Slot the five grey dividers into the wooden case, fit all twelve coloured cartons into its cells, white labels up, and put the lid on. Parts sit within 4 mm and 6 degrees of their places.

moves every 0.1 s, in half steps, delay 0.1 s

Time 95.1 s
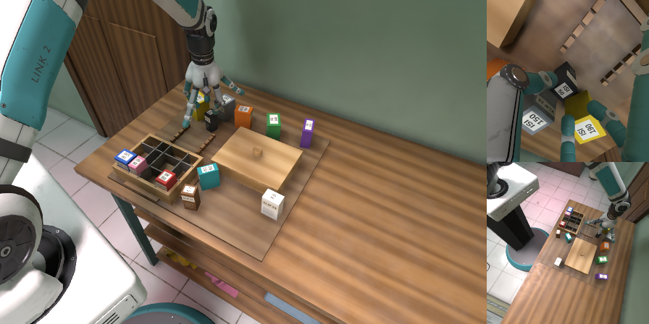C548 R478642439499600500428500569049t500467647i609465633m519526646r481527647l392465633e456519359

Ri504499496
hold
R499500498t500502500m500499500r501498500l495499495
R499504498t500505500i503499497m498497500r503495500
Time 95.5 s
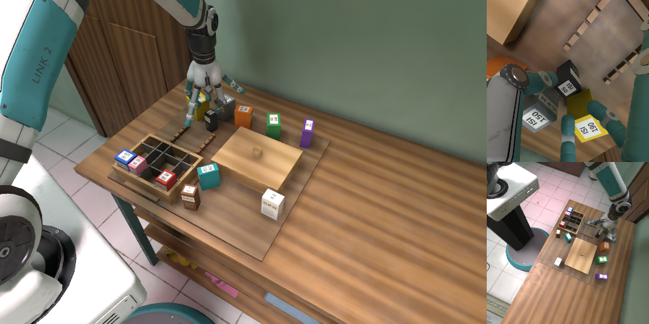C548 R478642439500600500428500569048t500468647i610465632m519526646r481526647l392465633e456519359

R499510496t500505500
R499512496t500505500m497497500r503495500
R501512497t500505500m497497500r504495500
R500518500t500505500m497497500
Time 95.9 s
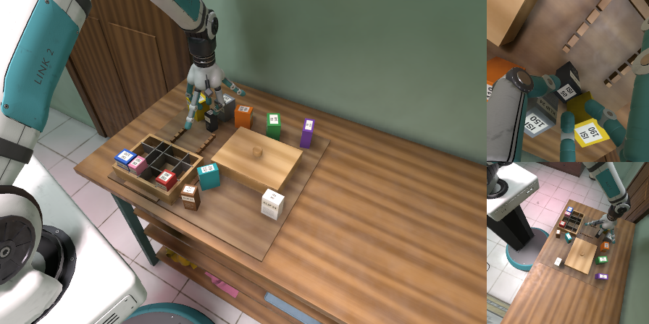C548 R478645439500600500428500569036t500475647i610464632m516522646r485520647l391465633e457520360

R501524497t500505500m498496500r504495500
R501522497t500505500m498496500r504495499
R501514497t500505500m498496500r504495499
R501506497t500500499m497496500r500500499
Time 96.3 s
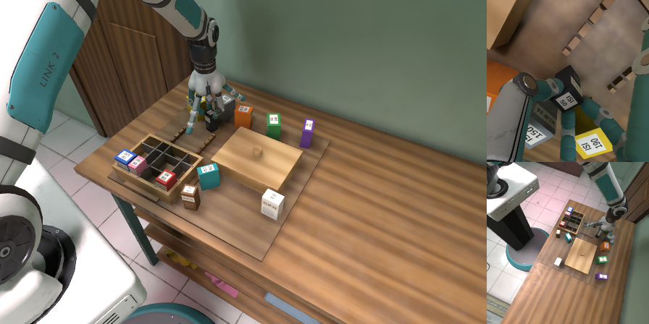C548 R478650439500600500428500569028t500479647i610464632m514519646r489517647l391465633e457523362

Rt500500499m497496500
Rt500504498m499499499r501497499l496498496
Rt500508497i501499499m499498498r503494498l497499497
Rt500511496i498501502m498495497r505492497l501500501
